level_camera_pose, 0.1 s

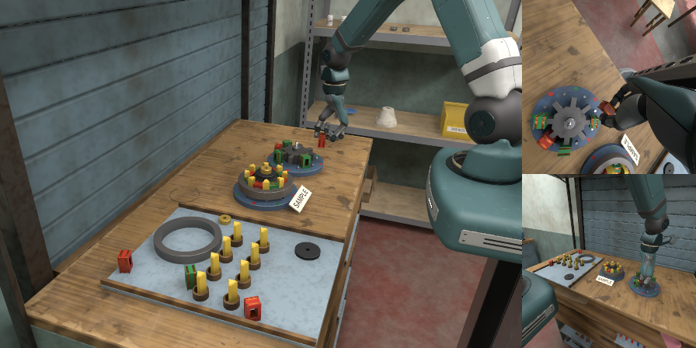R 184 454 1137, -57 82 4, 81 57 -14, 0, tips 16 42 123, 17 70 108, 6 43 75. Base. Camera 571, 1 46 89, 100 -3 0
R546614534443582504581557486000t500500500i500500500m500500500 B500500500

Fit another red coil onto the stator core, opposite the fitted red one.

R546621539443582508580557481000t500503499i500498500
